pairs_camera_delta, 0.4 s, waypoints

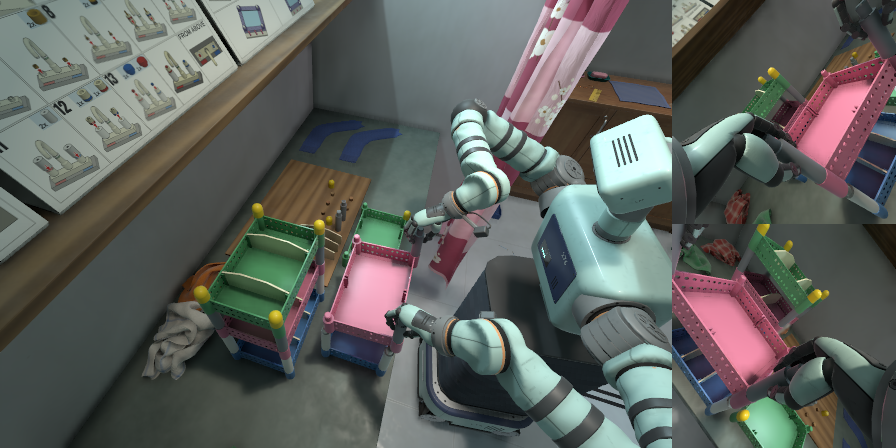R 207 38 801, -4 65 76, -99 -12 5, 16, tips 12 25 104, 20 53 105, 5 53 106. L 131 210 651, -20 53 82, 77 60 -20, 15, tips 11 -23 104, 22 -52 106, 5 -51 105. Base. Camera 935, 3 -65 -76

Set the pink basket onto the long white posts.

R: position x=+0 y=+2 z=+3 rotation rx=+0.5 ry=-1.1 rz=+1.0 grip=-15 thumb thumb_x=+3 thumb_y=+27 thumb_z=-11 index index_x=-2 index_y=-12 index_z=-5 middle middle_x=+0 middle_y=-16 middle_z=-8 | L: position x=-1 y=+2 z=+3 rotation rx=+0.7 ry=-0.9 rz=+1.3 grip=-14 thumb thumb_x=+5 thumb_y=-28 thumb_z=-11 index index_x=-5 index_y=+20 index_z=-9 middle middle_x=+0 middle_y=+10 middle_z=-5
